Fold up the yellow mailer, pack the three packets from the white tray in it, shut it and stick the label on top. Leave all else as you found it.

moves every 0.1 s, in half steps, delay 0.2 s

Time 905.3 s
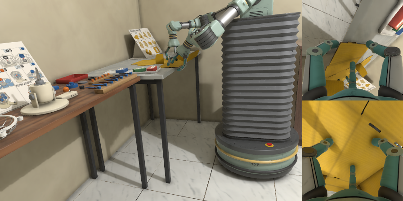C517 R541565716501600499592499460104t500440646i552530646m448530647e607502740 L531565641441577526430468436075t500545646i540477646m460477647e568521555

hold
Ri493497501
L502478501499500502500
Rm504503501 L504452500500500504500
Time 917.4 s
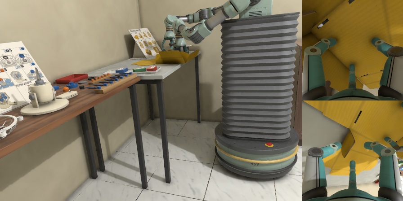C517 R534551739493598483461482410061t500462647i534520647m467519647e608489747 L550563695500600500408500540100t500560647i548473647m450470647e571518630

R503512499t500505500i496498500m505497500 L500522500i501499500
R503510497t500505500i496498500m505497500 L503524497
R503508497t500505500i496498500m505497500 L503526497
Rt500505500i496498500m505497500 Li500500501
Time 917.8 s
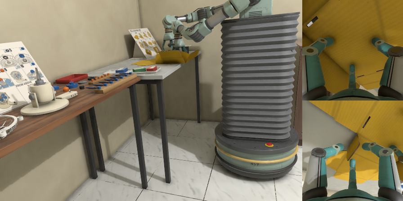C517 R534554741499600497460496408049t500468647i529517646m473515647e606489744 L549565698501600500408500540104t500560647i552470646m449469646e572517632

Rt500505500i496498500m505497500 Lm497501501
Rt500505500i496497500m505497500 Lm496502501
Rt500505500i496497500m505497500
Rt500505500i496497500m505497500 Li499501502m495503501
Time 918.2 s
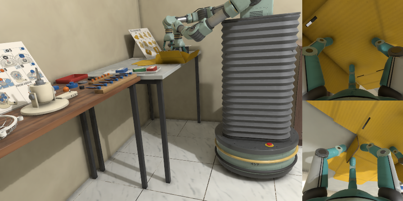C517 R535555740499600497460496408036t500475647i525515646m479512647e605490743 L548565698501600500408500540104t500560647i553469646m450468646e572517633

Rt500505500i496498500m505497500 Lt500501500
Rt500505500i496498500m505497500 Li499502502m494504501
Rt500505500i496498500m505497500
Rt500505500i496498500m505497500 Li498502502
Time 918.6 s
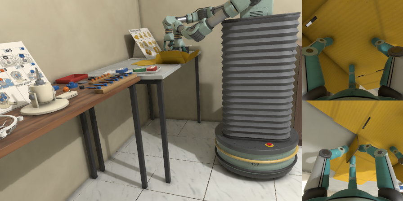C517 R535555740498600496460496408024t500481647i520511647m485509647e605490743 L548565698501600500408501540104t500560646i553469646m450468646e572517633

Rt500505500i496498500m505497500 Lt500501500m493505501
Rt500505500i496498500m505497500
Rt500505500i496497500m506497499 Lm492505501
Rt500501500i496497500m502499499
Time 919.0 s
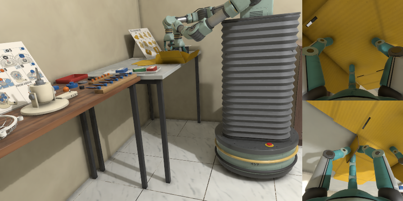C517 R535555740498600496460496408012t500487647i516509647m491505647e605490743 L548565698501600500408501540104t500560646i553469647m450469646e572516633

Ri495497500 Lt500501500i499503501
Ri495498500m500499499 L504526495501498503500m491505500
Rt500500499i495498500
Ri495497499 Lm491505500
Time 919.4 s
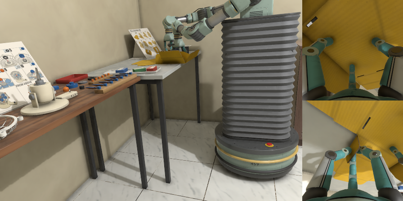C517 R535555740498600496460496408006t500488647i511506647m492505647e605490743 L548565698501600500409501540104t500560646i552469647m450469647e572516633

Ri495497499 Lt500501501
Rt500505498i496497497m505497497
Rt500510495i491494493m511493493 Li498503502
Rt500514493i485491489m516490489 Lt500502500
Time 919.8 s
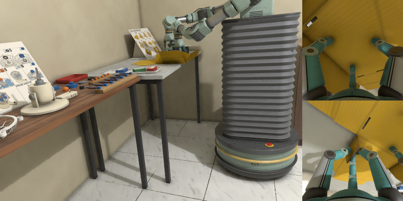C517 R535555740498600496460496408004t500487647i507504647m492505647e605490743 L548565698501600500408501540105t500560647i553469646m446470646e572517633

Rm516491489 Li498504502
Li498504501m495504501
R498496499m515491490
Lm496503501
hold
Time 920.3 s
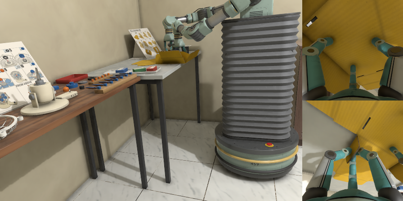C517 R535555740499600496460496408000t500490646i506504646m494504646e605490743 L548565698500600500408501540106t500560647i553469647m446471646e572517633

Li497504501
Lm497503501
Li497505501
Lm497502501
R507492498501498503500 Lm498502501
R524486492502498507500
R540480485503496510500
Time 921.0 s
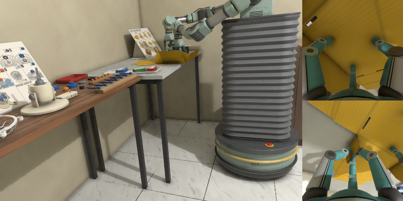C517 R534555740499600496460496408000t500490646i506504646m494504646e606490743 L549565698501600500408501540106t500560647i553469646m446471647e572517633

R553480478505496510500 Li496505502m498502501
R556488470509502505500e546492548
R555496463517514500500t500513493e525482529 Li495506502m498502501
R549508455518528498500e508486512 Lt500499500i494505501m503503501
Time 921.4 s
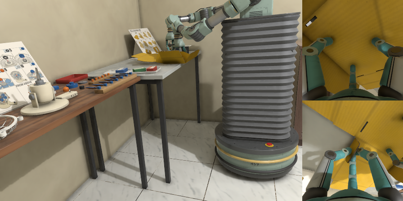C517 R540552738493600499462496407000t500489646i505504645m494503646e614489753 L549565698501600500408501540106t500560647i554469646m447469647e572517633

R544520452511540500500 Lt500493500i489507500m509506500
R540532457497546507500 Lt500489500i483510500m515509500
R537544465482546513500 Lt500488500
R532552473477538515500 Lt500492500i486508501m513508501
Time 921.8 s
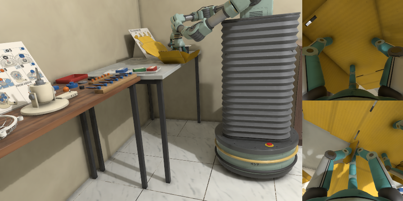C517 R547553733492599508449503414000t500490646i505504645m494504646e616488756 L549565698501600500408500540106t500559647i554469646m447469646e572517633

R519554484481524510500 Lt500498500i491505501m508505501
R509552493 Lt500501500i494503501m505503501
R503552499 Lt500503500i496502501m503502501
R500550504495502496500 Lt500503500i497501501m502500501
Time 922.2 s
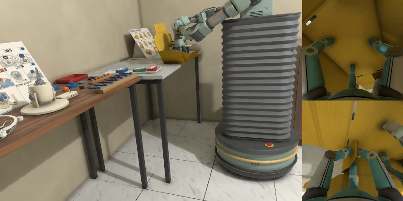C517 R551559728485599501433490426000t500491645i505505646m495505646e622493759 L549565698500600500408500540097t500553646i551472646m450472646e572517633

R502548507493500491500t500510495 Lt500504500i498500501m501500501
R501552509489500483500 L498526493i499499501m501499501
R499548508490500477500 Lt500503500
R500544506499502470500 Lm500498500
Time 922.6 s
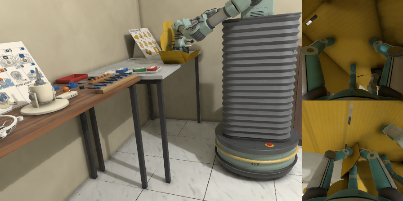C517 R552563728485599498433488427000t500492644i505506646m495505646e623495758 L549565698501600500408500540098t500555646i551473646m450473646e573517633

R499538504515502461500 Lt500503500i500499501
R497532501523500462500
R496532500520500469500 Lm500498501
Li500498501
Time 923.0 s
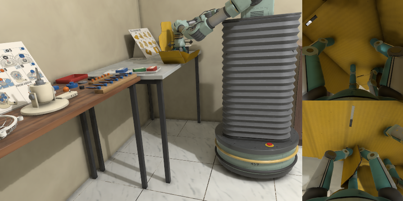C517 R552565728498600500431498427000t500492644i506505646m496505646e615494753 L549565698500600500408500540099t500557646i551472645m449472645e572517633

hold
hold
hold
L500514494t500502500
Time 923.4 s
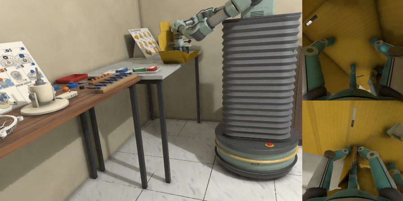C517 R552565728504600507431508428000t500490645i507503645m497503645e612493750 L549565698500600500408500540099t500557646i551472645m449472646e572517633

L500502494t500495500i494502501m506502501
L500480494t500484499i480510499m520510499
L500454494502498501500t500471496i466518493m536518493
L501416492506488502500t500464490i457524483m544524483
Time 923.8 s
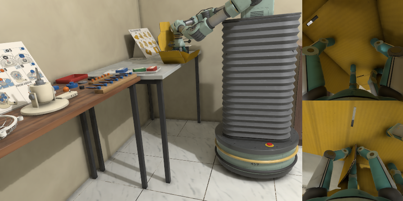C517 R552565728505600507432508428000t500489645i507503645m497503645e612493750 L549565697501600500408501540086t500551646i544475646m455475646e572517633

L503386486510474502500t500509501i511493502m489493502
L507370477517454500500
L505400476515458499500t500523505
hold
